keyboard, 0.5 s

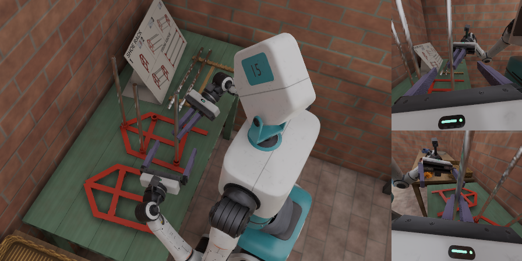R -13 1205 810, -63 36 -68, -73 0 68, 15. L -17 1188 737, 31 7 95, 94 -13 -30, 128. Base. Camera 1424, 4 82 57, 100 -5 0

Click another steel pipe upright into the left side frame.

R> d1 f18 s1 x15
